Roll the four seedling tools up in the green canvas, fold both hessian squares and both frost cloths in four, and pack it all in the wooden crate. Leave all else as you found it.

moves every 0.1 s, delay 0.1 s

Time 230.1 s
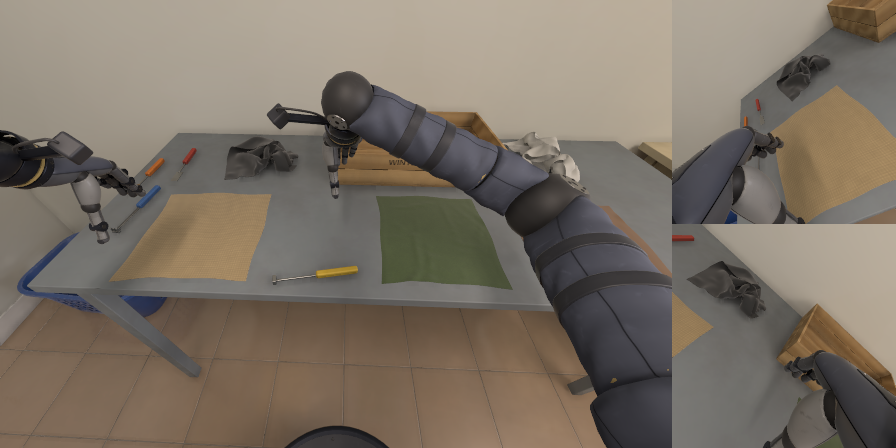C545 R500581374500600500494500600096t515488623i521606624m504606625r487607622l472604602e574558322 L406577339500600500506500400096t515512623i521394624m504394625r487393622l472396602e378586268 E497545

hold
E490499
E466498
E434495
E403493
E382492
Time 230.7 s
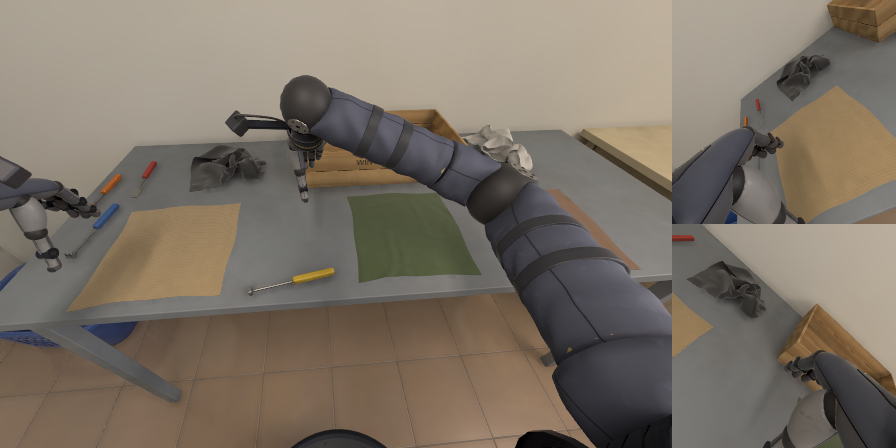C544 R476581371500600500477500597096t515488623i521606624m504606625r487607622l472604602e557559333 L389577321500600500523500403096t515512623i521394624m504394625r487393622l472396602e374586246 E487545

E376492
E387492
E414494
E449496
hold
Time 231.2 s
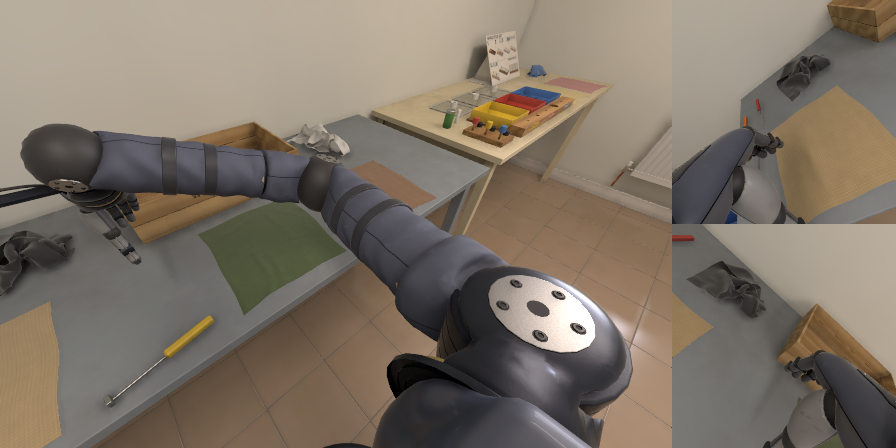C542 R401582330500600500425500566096t515488623i521606624m504606625r487607622l472604602e489559347 L359578239500600500575500434096t515512623i521394624m504394625r487393622l472396602e390586169 E452542

hold
hold
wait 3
R500499500 L500499500
R500495500e500496500 L500495500e500496500
R500489500e500489500 L500489500e500489500
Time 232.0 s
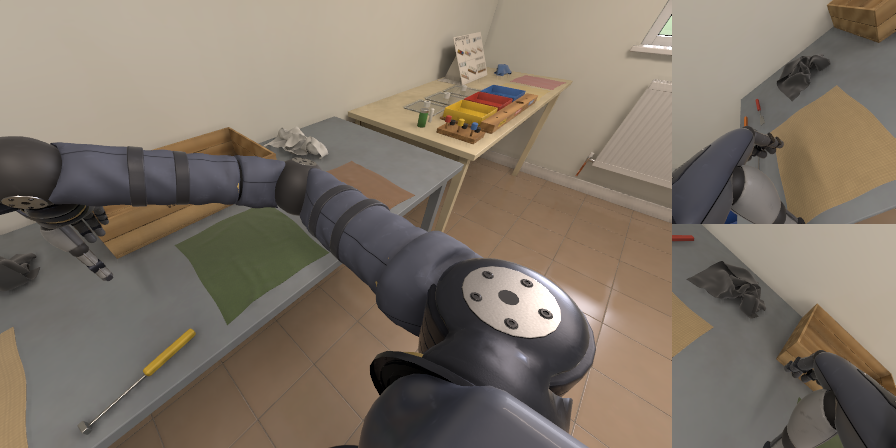C542 R398582327500600500423500564096t515488623i521606624m504606625r487607622l472604602e486559346 L359577235500600500577500436096t515512623i521394624m504394625r487393622l472396602e392586166 E450542

R501482500e500482500 L501482500e500483500
R501476500e500478500 L501477500e499478501
R500473500e499476500 L501474500e498476502
R500477500e499478500 L500477500e499478501
R500481500e500481500 L499480500e500480500
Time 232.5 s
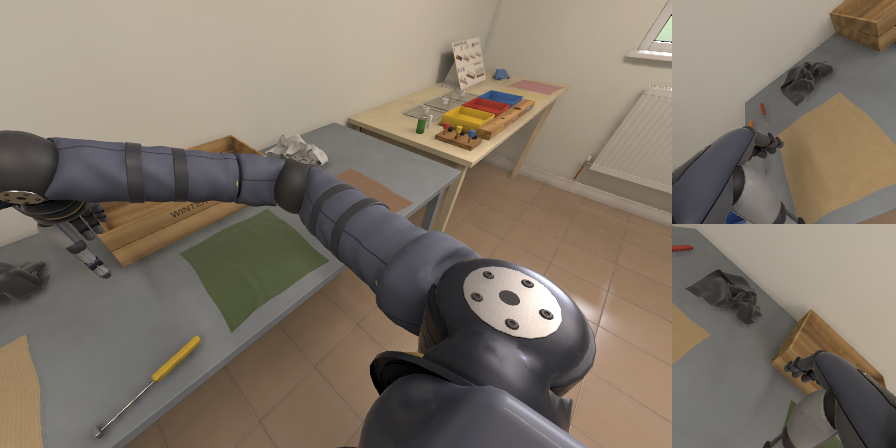C542 R398580327500600500423500564096t515488623i521606624m504606625r487607622l472604602e486559346 L359576235500600500577500436096t515512623i521394624m504394625r487393622l472396602e391586167 E450542

R500482500e500481500 L500481500e500481499
R500481500e500481500 L500481500e500481500
R500480500e500481500 L500480500e500481500
R500480500e500481500 L500480500e500481500
R501481500e500481500 L501481500e500481500
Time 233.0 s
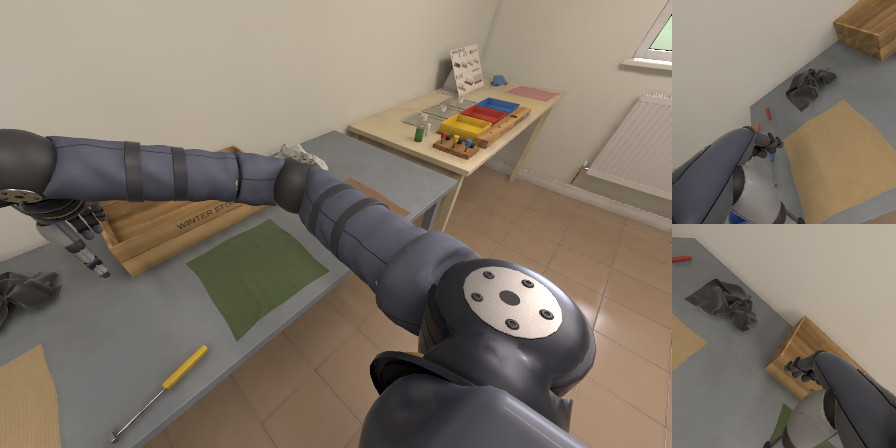C542 R398580327500600500423500564096t515488623i521606624m504606625r487607622l472604602e486557346 L359576235500600500577500436096t515512623i521394624m504394625r487393622l472396602e391584167 E450542

R501482500e501482500 L501482500e501482499
R500486500e501483500 L500486500e503483498
R500493500e501489500 L500492500e503490497
hold
R500500500
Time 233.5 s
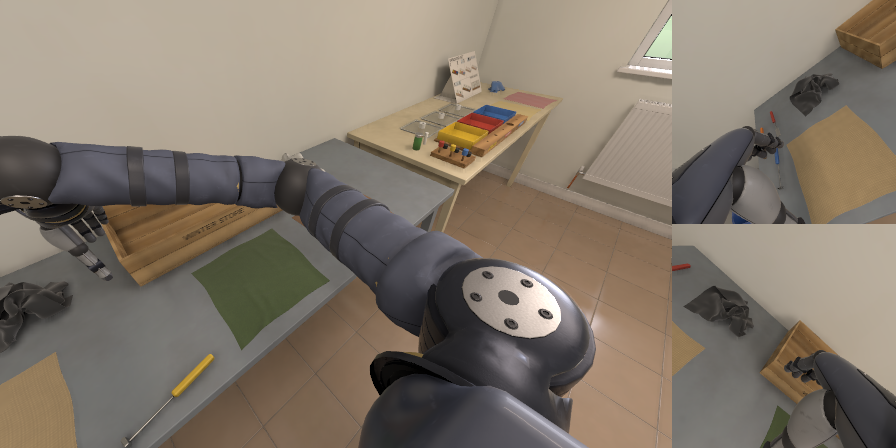C542 R398583327500600500423500564096t515488623i521606624m504606625r487607622l472604602e486560346 L359578235500600500577500436096t515512623i521394624m504394625r487393622l472396602e392587166 E450542

hold
hold
hold
E510505
E534516
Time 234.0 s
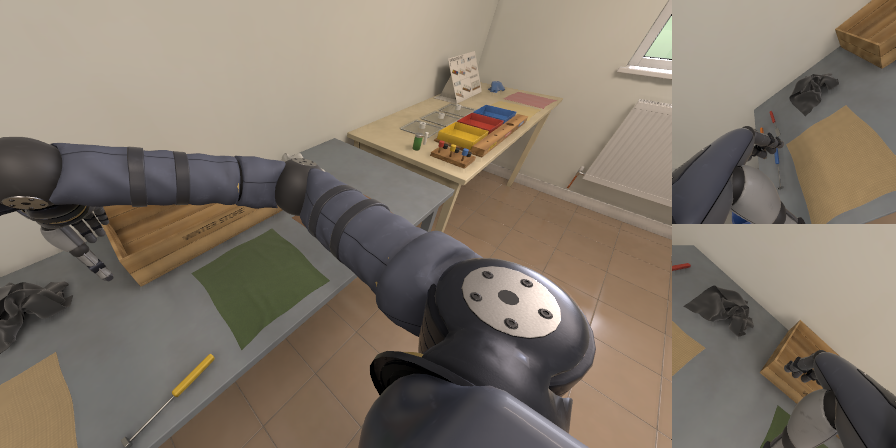C542 R398582327500600500423500564096t515488623i521606624m504606625r487607622l472604602e486560346 L359578236500600500577500436096t515512623i521394624m504394625r487393622l472396602e392587166 E450542

E567532
L500500500 E598547
E620558
E628562
E620558
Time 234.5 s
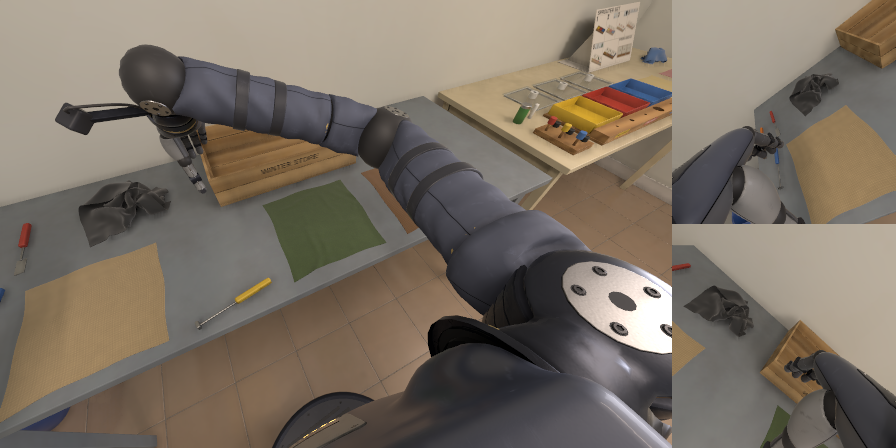C554 R449579366500600500459500591096t515488623i521606624m504606625r487607622l472604602e537556345 L374574300500600500542500409096t515512623i521394624m504394625r487393622l472396602e374583223 E476554

E597546
E562529
hold
hold
hold
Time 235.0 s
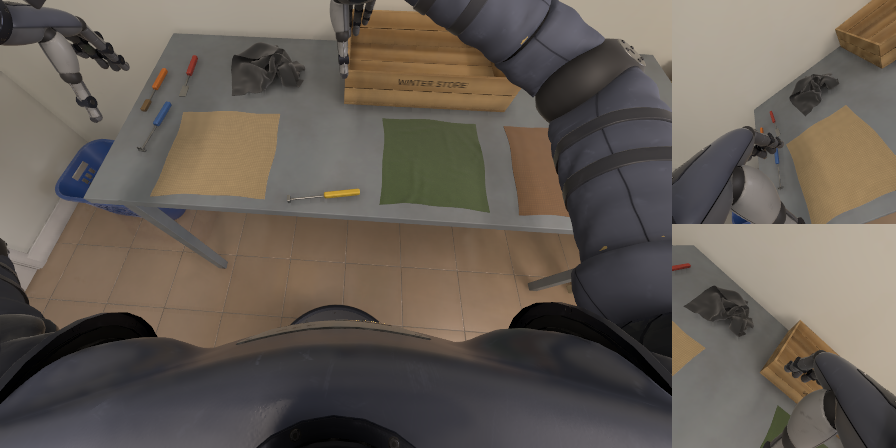C565 R506576379500600500499500600096t515488623i521606624m504606625r487607622l472604602e578554325 L411572350500600500501500400096t515512623i521394624m504394625r487393622l472396602e380581280 E500566

hold
hold
hold
R500505495t500501500i500499500m500498500r500498500l500499501
R499511491500499500500t500507502i500497501r500495500l500497502
R499516487t500502501m500497500r500497500l500498501
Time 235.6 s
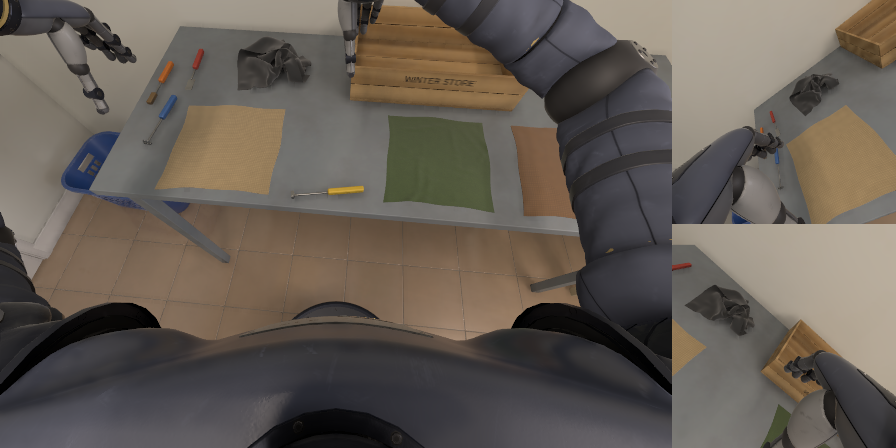C566 R507578378500600500499500600096t515489623i521605625m504605625r487605622l472604603e579554324 L412572350500600500501500400096t515512623i521394624m504394625r487393622l472396602e380581281 E500566

R499519483500499500500t500511502i500493502r500495500l500496502
R499521481500499500500t500525503i500486503m500494501
R498521481500499500500t500503500i500496500m500495500r500495500l500497501
R498521482500498500500i500500499m500496500r500496500
R499521482t500490497i500503498m500496499r500495500l500498501
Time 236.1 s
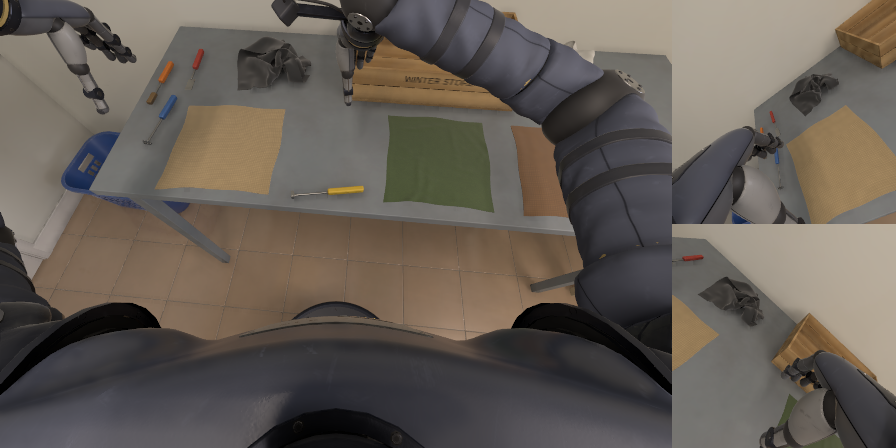C566 R506590368500600500497500600081t515501626i521595626m504598625r488597622l473594607e583563322 L412572350500600500501500400096t515512623i521394624m504394625r487393622l472396602e380581281 E500566

R499521482500499500500t500499499i500499499m500495500r500496500
R498522482t500503500i500497500m500495500r500495500l499498501
R498521482499499500500t500504500i500495500m500495500r500496500e504509496
R498521482499498500500t500504500i500495500m500495500r500495500l500496501
R498521482500498500500t500503500i500496500m500495500r500496500
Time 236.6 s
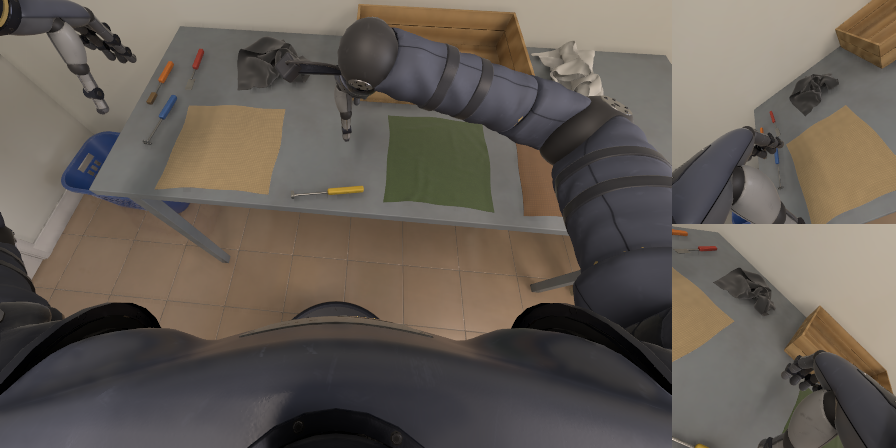C566 R505602358500600500494500600073t515502625i521590625m504591625r488590622l472590609e586570319 L412572350500600500501500400096t515512623i521394624m504394625r487393622l472396602e380581281 E500566

R499521481t500504500i500495500m500495500r500495500l500495500
R499521481500499500500i500495500m500495500r500495500
R498521482t500507500i500496500m500495500r500495500l500496500
R498519484500499500500t500504500i500495500m500495500r500496500
R499517485t500503500i500495500m500495500r500496500l500497500
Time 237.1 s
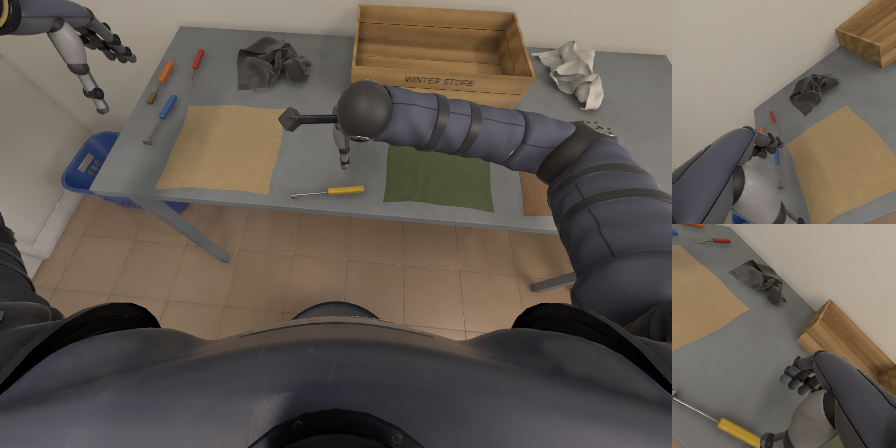C566 R504614347500600500492500600059t515509625i521583625m504583625r488582622l472584609e587577316 L412572350500600500501500400096t515512623i521394624m504394625r487393622l472396602e380581281 E500566

R500513488500499500500t500504500i500496500
R500510491r500499500
Rt500504500
R499501499t500506500i500496500m500498500
Rt500501500i500499500m499500500
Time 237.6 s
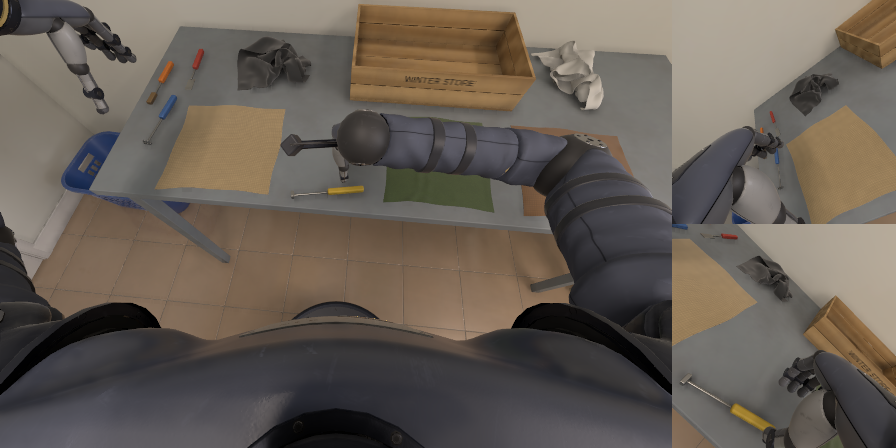C566 R504618344500600500491500600050t515514625i521579626m504579625r488580622l472582609e587580314 L412572350500600500501500400096t515512623i521394624m504394625r487393622l472396602e380581281 E500566

R500500500i500501500m500501500
R500502500t500500499i500500499m500499500r500498500l500499500
R499512500500499500500t500501500i500499500e501502499
R497524500t500504500i500496500m500496500r500496500l500496500
R496535501500499500500t500510499i500495500
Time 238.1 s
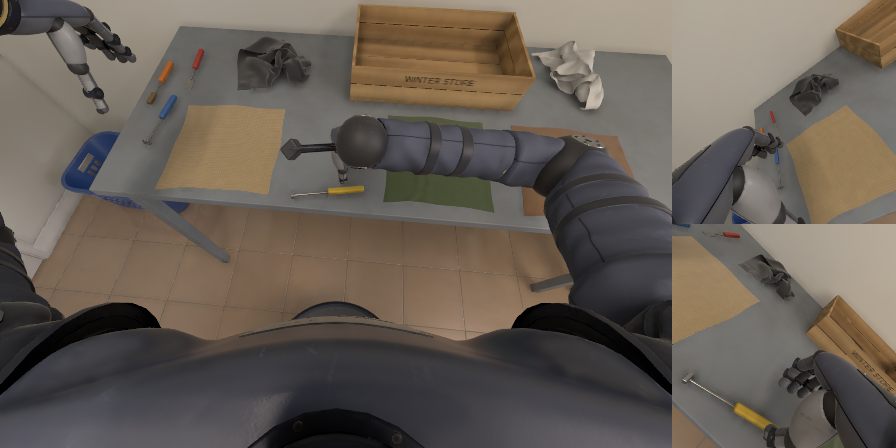C566 R504623344500600500491500600045t515516624i521577625m504577625r488578622l472580609e587581313 L412572350500600500501500400096t515512623i521394624m504394625r487393622l472396602e380581281 E500566

R496542500t500503500i500497500m500497500r500497500l500496500
R497539500500499500500t500506499i500496499m500497499r500497500
R499531499t501515497i500491499m500494499l500498500e499510494
R500523499t500502500i500499500m500499500
R500517500t500494501m500500501
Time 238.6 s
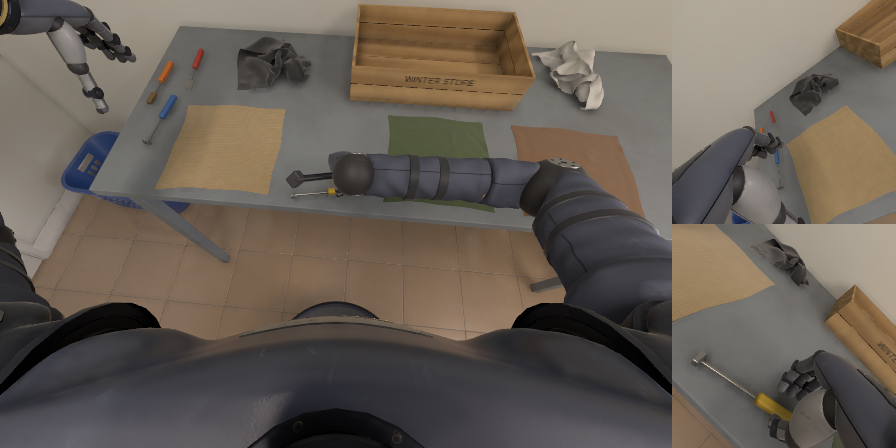C566 R502641344500600500489500599024t516530623i521568624m504571624r488574622l472576609e586588310 L412572350500600500501500400096t515512623i521394624m504394625r487393622l472396602e380581281 E500566

R500510500t499491502i500504501
R500504500
R500501500
Rt500499500
Ri500501500
hold
Rt500504500i500496500m500496500r500496500l500495500
R500500500m500495500r500495500l500494500
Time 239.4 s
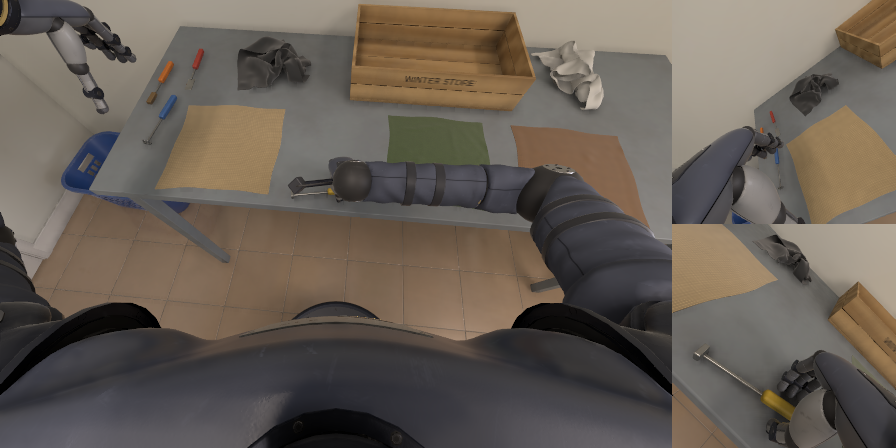C566 R502645344500600500489500599035t515522624i521572625m504572625r488573622l472575609e586590309 L412572350500600500501500400096t515512623i521394624m504394625r487393622l472396602e380581281 E500566

Rt500505500i500495500m500495500r500495500l500494500
R500499500t500505500i500495500m500495500r500495500l500495500
Rt500504500i500495500m500495500r500495500l500495500
Rt500504500i500495500m500495500r500495500l501495500
Rt500504500i500495500m500495500r500495500l501495500
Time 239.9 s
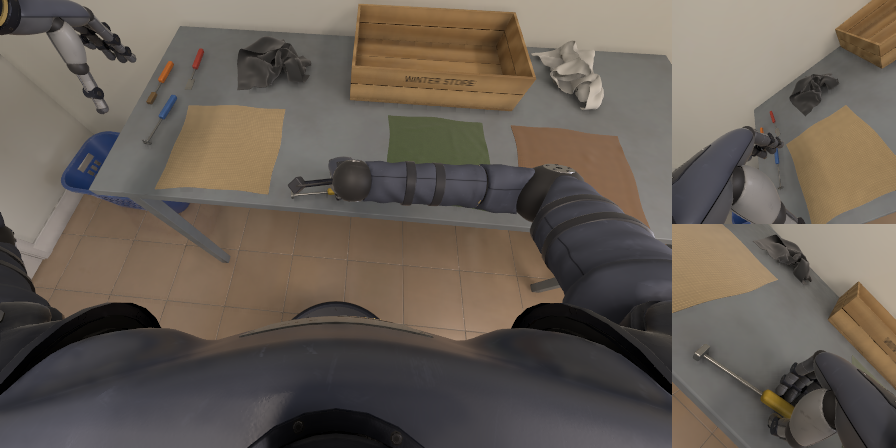C566 R502645344500600500489500599020t515529624i521564625m504563625r488565622l472566609e586590309 L412572350500600500501500400096t515512623i521394624m504394625r487393622l472396602e380581281 E500566

Rt500504500i500495500m500494500r500495500l500495500
Rt500504500i500494500m500494500r500495500l500496500
R501499500t500499500i500494500m500499500r500495500l500495500
R501491500t501510497i500496498m500497498r500494500l500495500
R503481500t502521493i500492496m500496497
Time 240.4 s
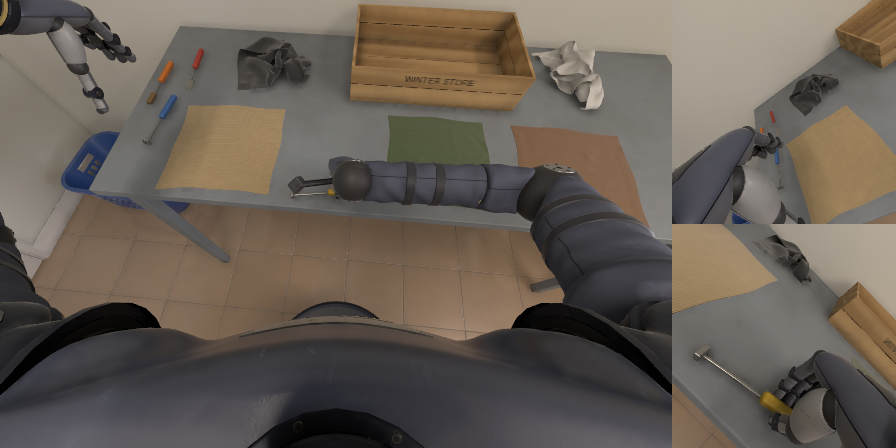C566 R502644344500600500489500599013t515530625i521558626m504558626r488558622l472559609e586590309 L412572350500600500501500400096t515512623i521394624m504394625r487393622l472396602e380581281 E500566

R507475501t503529489i499489495m500494497r500496498
R513474502t501526490i499487495r500495498e513485503
R524479504500501500500i499485494m501493497e522484499
R534485507500503500500r501497499e529486492
R541489509500504500500r501496498e533487487
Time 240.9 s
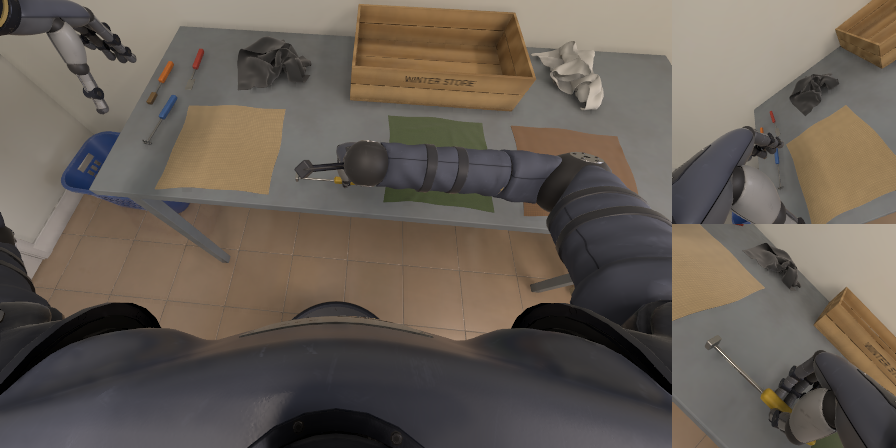C566 R511632345500600500490500600010t517533624i521559626m504557625r487555622l472555609e596583308 L412572350500600500501500400096t515512623i521394624m504394625r487393622l472396602e380581281 E500566

R545492509500505500500e535486484
R546494510500505500500
R546495510499504500500
R546497509499504500500
R547499509500505500500
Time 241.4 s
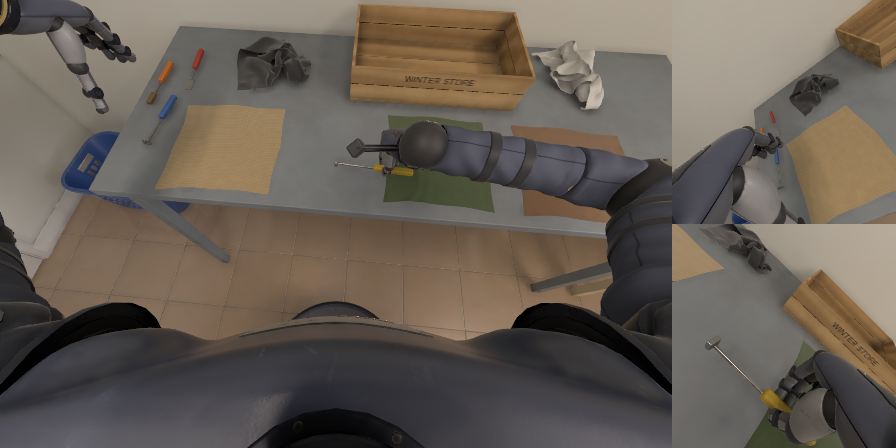C566 R536628351500600500499500600010t517533624i521559626m504557625r487554622l472555609e614575297 L412572350500600500501500400096t515512623i521394624m504394625r487393622l472396602e380581281 E500566

R547503508500505500500e526486476
R546505508500504500500t499525490r500497499e524485476
R546507508501504500500e521487476
R545509507500504500500
R542512506500504500500
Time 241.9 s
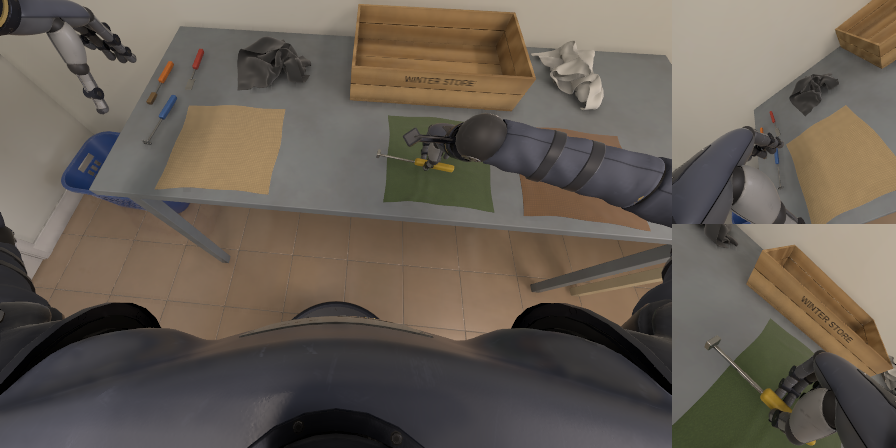C566 R562631356500600500507500600010t517533624i521559625m504557625r487555622l472555609e627568284 L412572350500600500501500400096t515512623i521394624m504394625r487393622l472396602e380581281 E500566

R537514505500503499500
R524515503
R511515501500501500500t498524490r501496498
R505515501
R503515500
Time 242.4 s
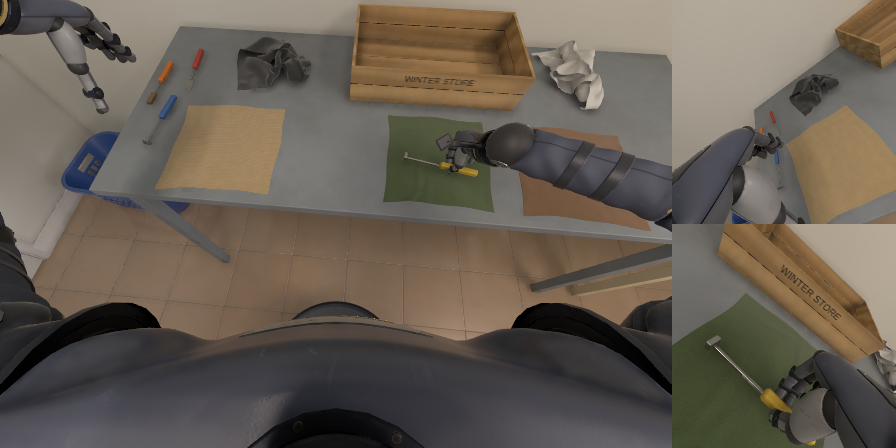C566 R575638358500600500511500599010t516533624i521559625m504557625r487555622l472555609e629568279 L412572350500600500501500400096t515512623i521394624m504394625r487393622l472396602e380581281 E500566

R502513500
R501509499
R500505499
R499501500
hold
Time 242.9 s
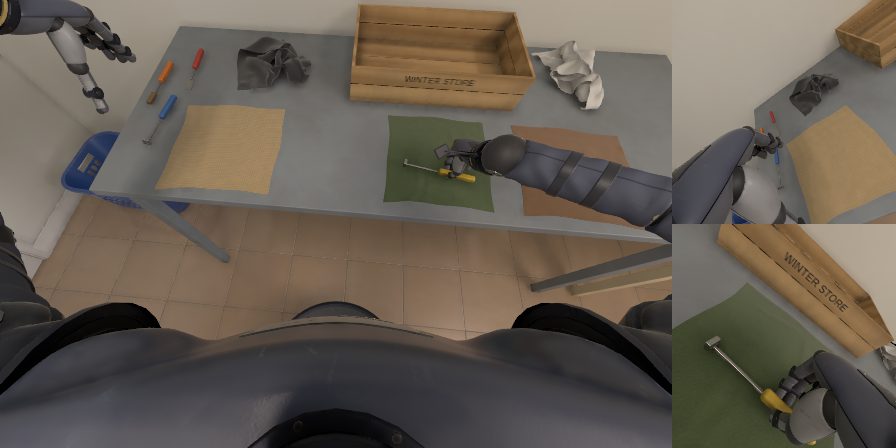C566 R576644358500600500512500599010t516533624i521559625m504557625r487555622l472555609e629570279 L412572350500600500501500400096t515512623i521394624m504394625r487393622l472396602e380581281 E500566

hold
R500500500501497500500
R500500500501493500500
R501500500500492500500
R501500500500493500500t497524490
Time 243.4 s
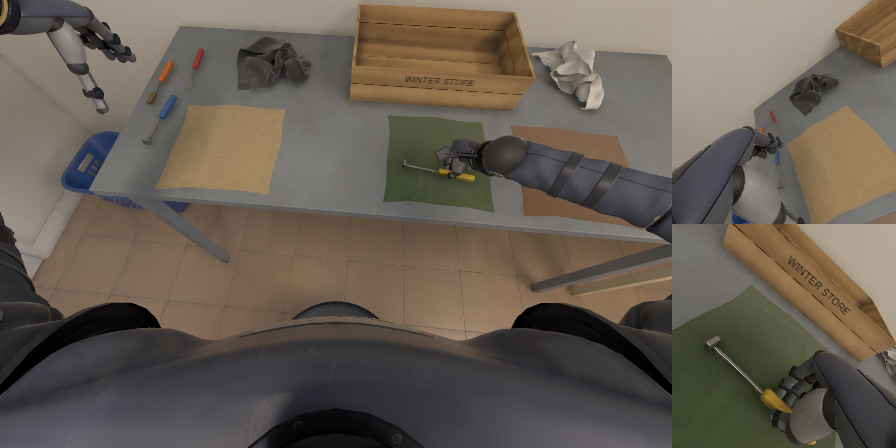C566 R576644358500600500505500600010t516533624i521559625m504557625r487555622l472555609e630569278 L412572350500600500501500400096t515512623i521394624m504394625r487393622l472396602e380581281 E500566

R500500500500493500500
R500500500500493500500
hold
R500500499500499500500
hold
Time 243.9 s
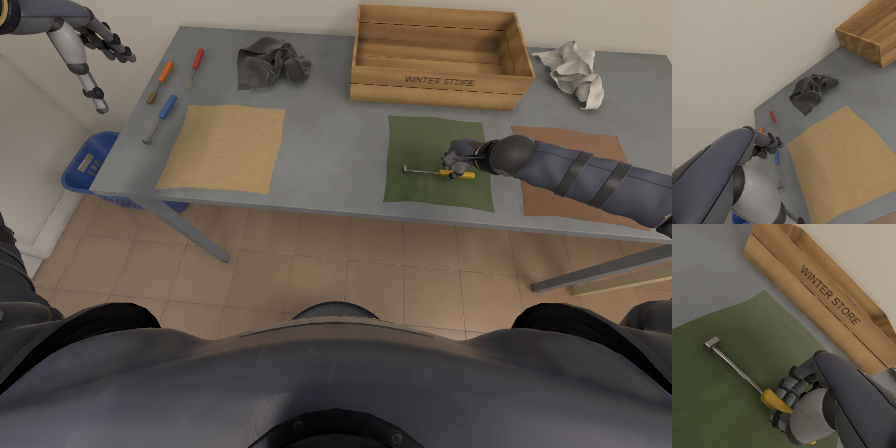C566 R576644358500600500494500600010t516533624i521559625m504557625r487555622l472555609e630568278 L412572350500600500501500400096t515512623i521394624m504394625r487393622l472396602e380581281 E500566

hold
Rt498519493i500489496m500496498r501497499
Rt499506498i500496499m500498499r500499500
Rt500499500i500501500m500501500r500501500l500501500
Rt500498500i500502500m500502500r500502500l500503500
Rt500498500i500504500m500503500r500503500l500504500
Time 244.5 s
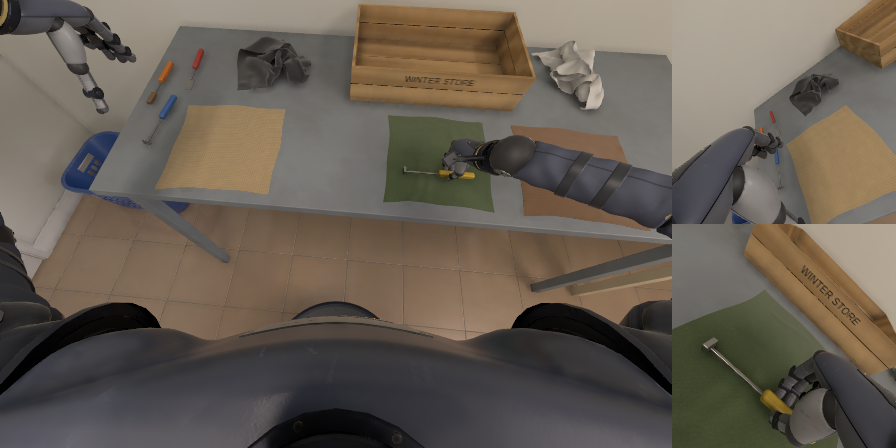C566 R576644358500600500494500600012t516531624i521560626m504558625r487556622l472555609e630568277 L412572350500600500501500400096t515512623i521394624m504394625r487393622l472396602e380581281 E500566

Rt500497500i500504500m500504500r500504500l500505500
Rt500492500i500509500m500510500r500509499l500510500
Rt499494500i500507500m500509500r500509499l499513500
Rr500510500l500510500
hold
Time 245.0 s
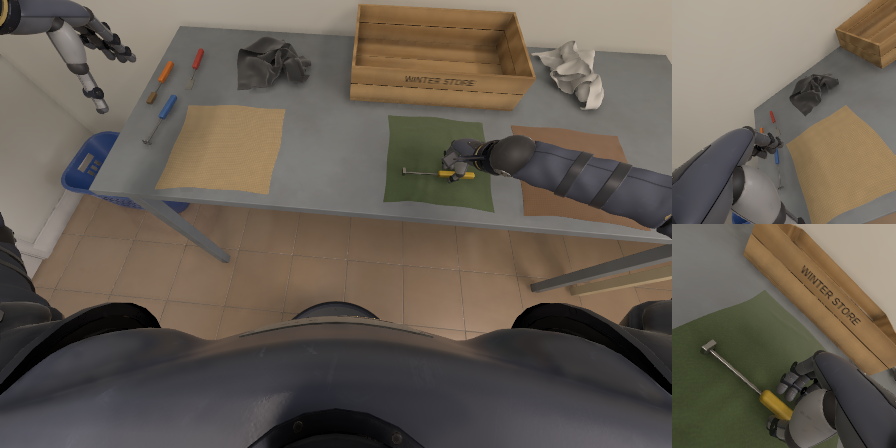C566 R576644358500600500494500600029t516524624i521569626m504568625r487565621l472567609e630568277 L412572350500600500501500400096t515512623i521394624m504394625r487393622l472396602e380581281 E500566

Rr500503500l501502500
hold
hold
R500491500t500499500i500501500m500501500r500501500l500501500
R500480500t500498500i500503500m500503500r500502500l500503500
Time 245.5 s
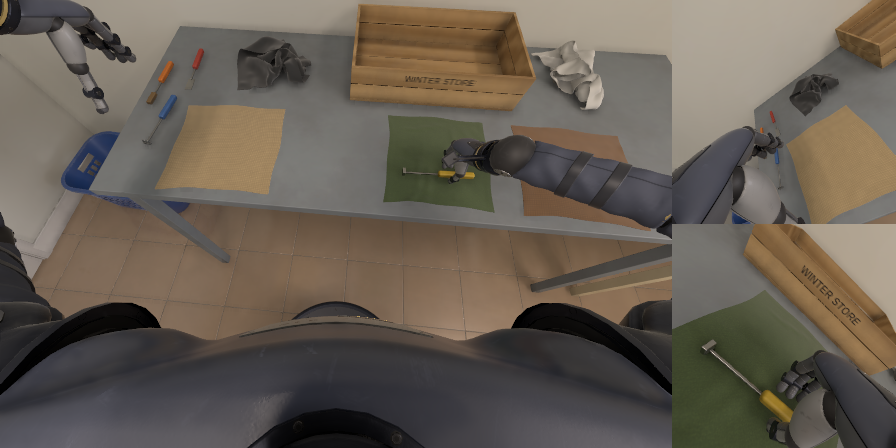C566 R576642358500600500494500600032t515523624i521570626m504570625r487571621l473573609e630568277 L412572350500600500501500400096t515512623i521394624m504394625r487393622l472396602e380581281 E500566

R500471501500499500500r500502500
R500465504500497500500t500497500i500503500m500503500r500503500l500503500e505483499
R500463510499491500500r500502500
R501464518499486500500t500498500m500502500r500502500
R500468523500484500500l500501500
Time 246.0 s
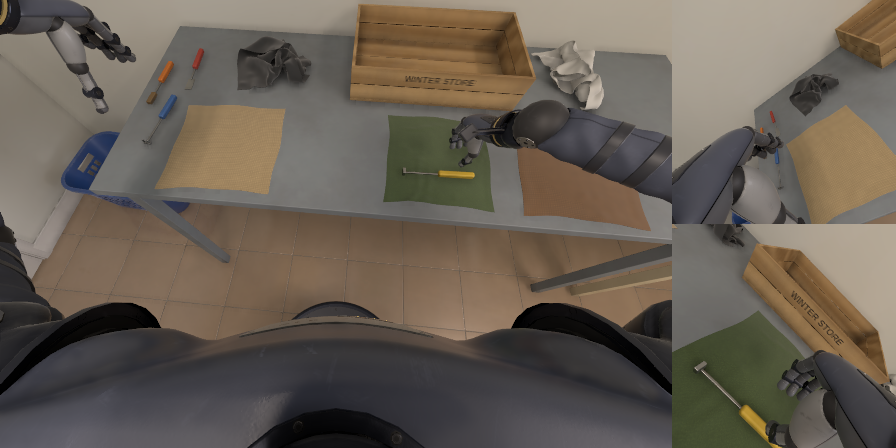C566 R576626361500600500485500599039t515520624i521574626m504574625r487575621l472577609e632561277 L412572350500600500501500400096t515512623i521394624m504394625r487393622l472396602e380581281 E500566

R500472523500483500500t500499500i500501500m500501500r500501500l500501500
R500475524500482500500t500499500l500501500
R500476525500482500500t500498500i500501500m500501500r500501500l500501500
R500477525500482500500i500501500l500501500
R499479525500482500500i500501500m500501500r500501500l500501500
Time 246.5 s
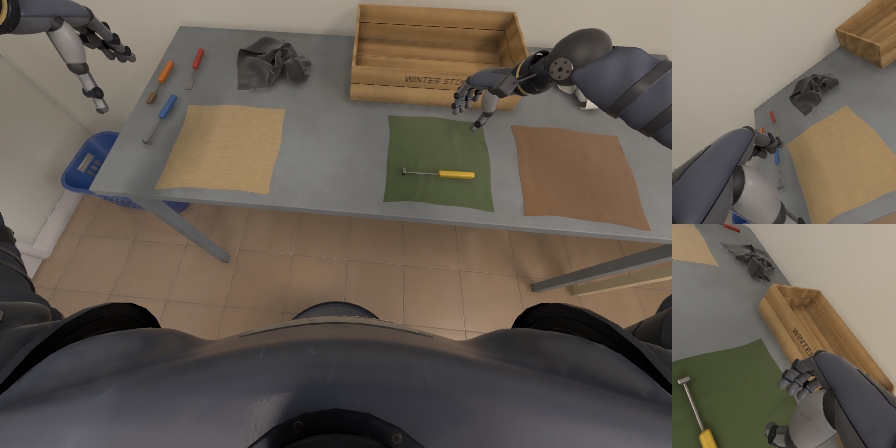C566 R576610376500600499450501587043t515518624i521575626m504576625r487576621l472578609e628557287 L412572350500600500501500400096t515512623i521394624m504394625r487393622l472396602e380581281 E500566

R499481525501483500500l500501500
R499483525501483500500i500501500m500501500r500501500
R498486524500484500500
R498490521500486500500
R499493516500489500500
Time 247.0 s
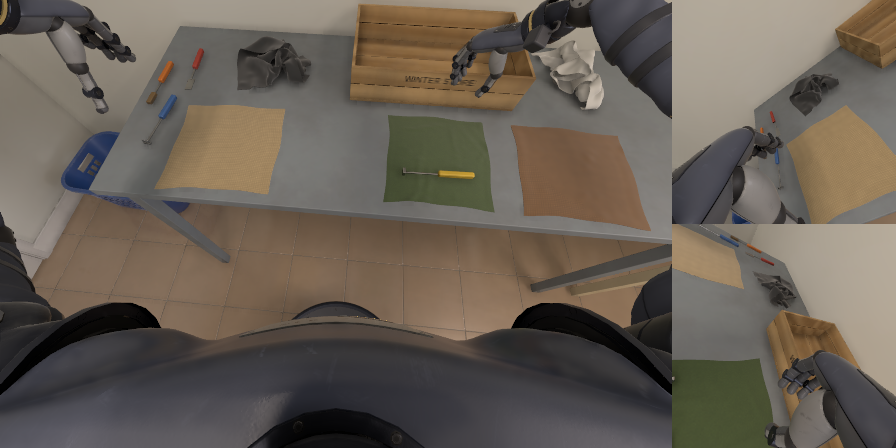C566 R575602388500600499428500569044t515517624i521577626m504577625r487577621l472579609e621557297 L412572350500600500501500400096t515512623i521394624m504394625r487393622l472396602e380581281 E500566

R499496511501492500500
R499499506501496499500
R500500502500499499500
hold
hold
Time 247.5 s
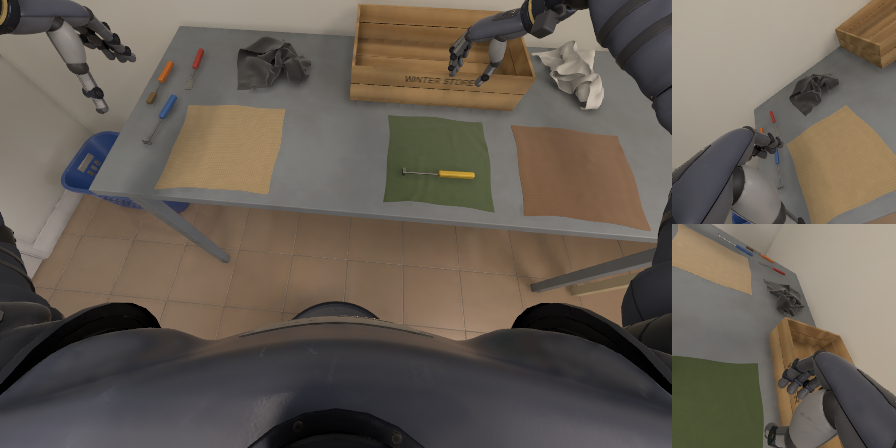C566 R575600392500600500421500561044t515517624i521577626m504577625r487577621l472579609e615557304 L412572350500600500501500400096t515512623i521394624m504394625r487393622l472396602e380581281 E500566

hold
B500500504
B500500512
B500500521
B500500528
R498499500 L498500499 B500500536
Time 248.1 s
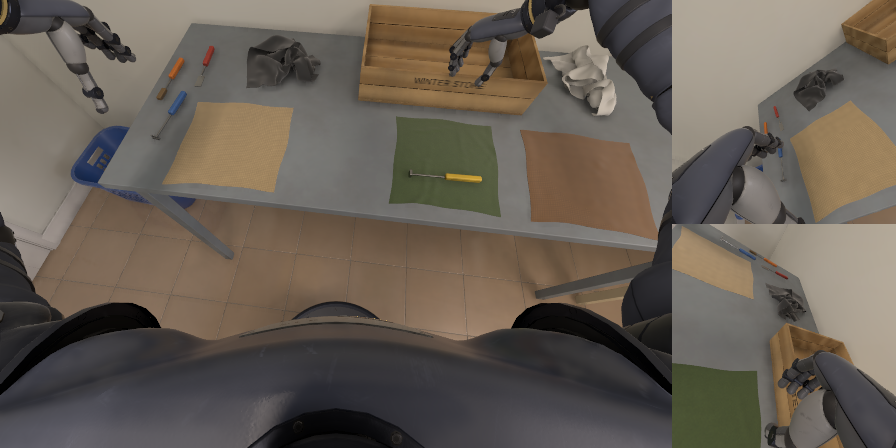C566 R575600392500600500421500562044t515517624i521577626m504577625r487577621l472579609e615557302 L412572350500600500501500400096t515512623i521394624m504394625r487393622l472396602e380581282 E500566

B500500543
R499500500500499500500 B500500550
R499500500 B500500556
B500500561
B500500566
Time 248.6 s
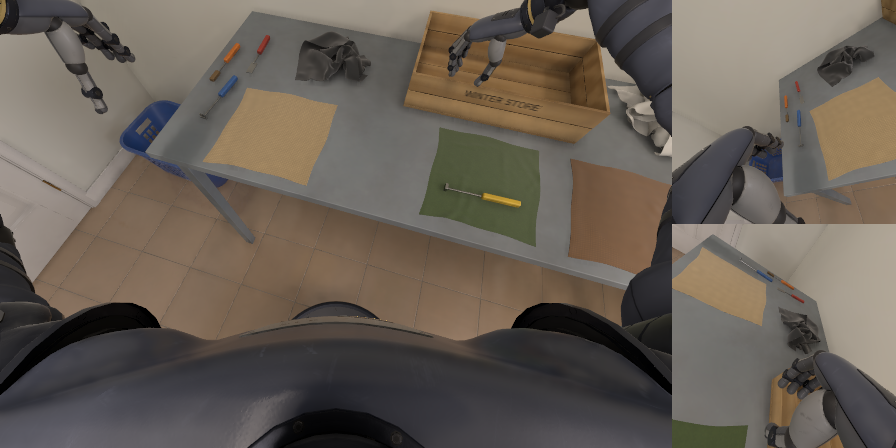C566 R574600392500600500421500561044t515517624i521577626m504577625r487577621l472579609e616557301 L412571350500600500501500400096t515512623i521394624m504394625r487393622l472396602e381581284 E500566

R499499500 L499500499 B500500571
B500500575
B500500577
B500500579
B500500581
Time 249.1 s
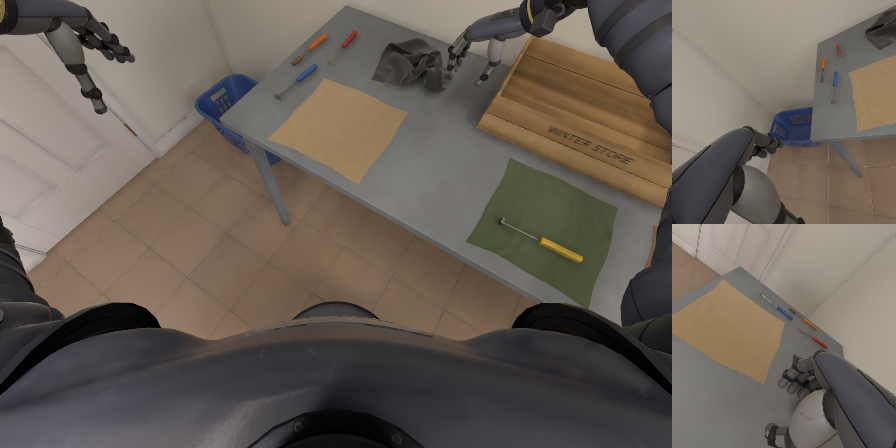C566 R574600393500600500421500561044t515517624i521577626m504577625r487577621l472579609e614557304 L411572350500600500501500400096t515512623i521394624m504394625r487393622l472396602e380581280 E500566

B500500581
B500500581
B500500579
B500500577
B500500574
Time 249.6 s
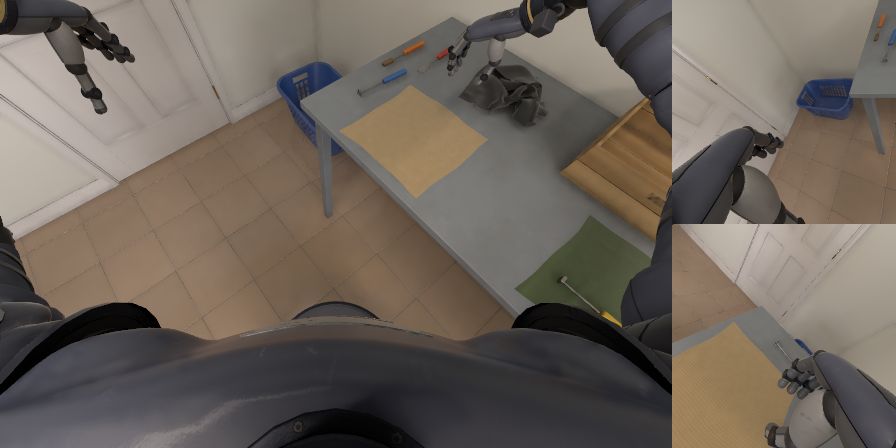C566 R574600393500600500421500561044t515517624i521577626m504577625r487577621l472579609e614557304 L411572350500600500501500400096t515512623i521394624m504394625r487393622l472396602e380581280 E500566

B500500571
B500500566
B500500560
B500500554
R501500499 B500500548
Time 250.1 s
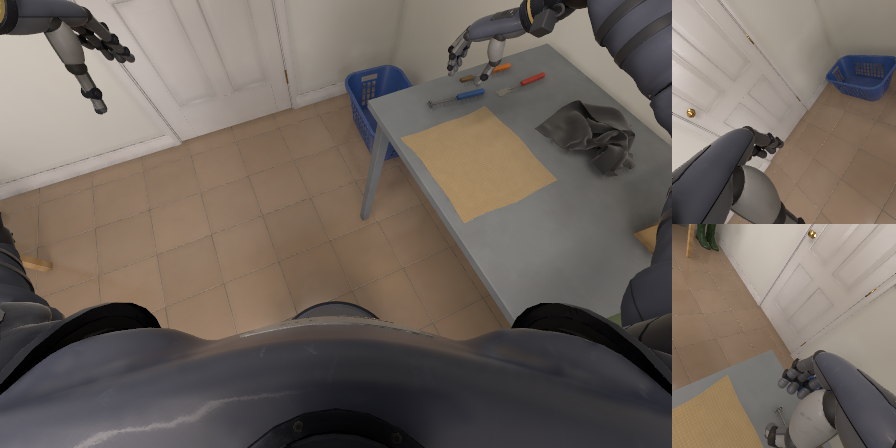C566 R574600393500600500421500561044t515517624i521577626m504577625r487577621l472579609e616557302 L411572350500600500501500400096t515512623i521394624m504394625r487393622l472396602e381581283 E500566

B500500542
L501500500 B500500535
R501500500 B500500527
B500500518
R502500499 L501499501 B500500510
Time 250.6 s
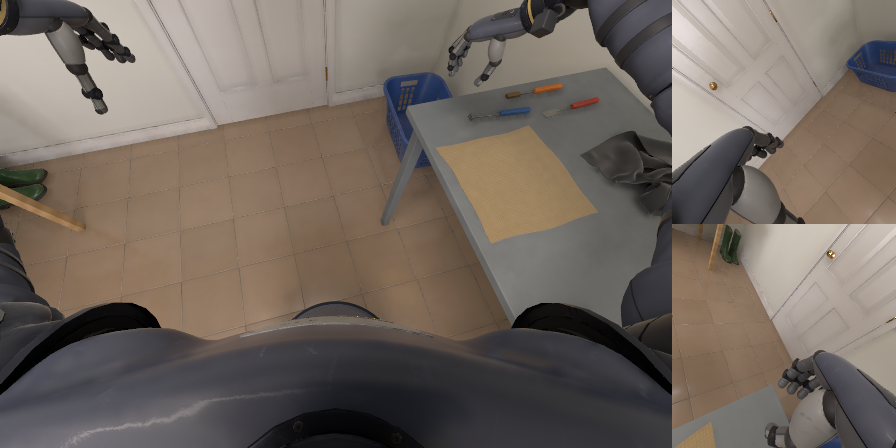C566 R575600392500600500421500561044t515517624i521577626m504577625r487577621l472579609e615557304 L412572350500600500501500400096t515512623i521394624m504394625r487393622l472396602e380581281 E500566

L502499501 B501500502
B507500494
B517500485
B527499477
R502503504 L501502505 B537499469
